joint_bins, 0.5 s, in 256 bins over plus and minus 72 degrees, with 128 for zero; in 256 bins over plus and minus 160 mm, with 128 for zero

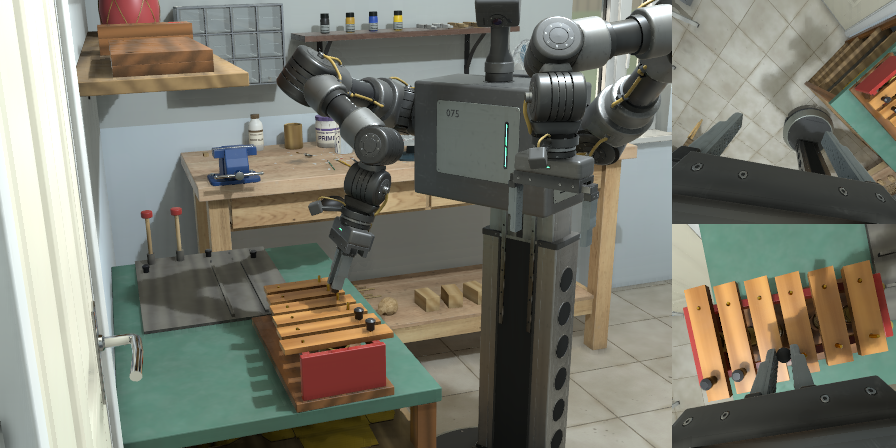R joints 111 -2 -120 106 -69 -2 43, 514 -70 169, 30 -17 -94, -48 -88 0, 19. L joints -38 140 43 100 -76 35 138, 499 390 364, 0 0 -100, 0 -100 0, 110. Torso joints 723. Base. Camera 1559 967 740, -68 -67 -29, -70 72 -3

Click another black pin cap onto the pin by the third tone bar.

126 122 129 122 127 130 129 0 128 128 128 128 128 128 128 255 128 128 128 128
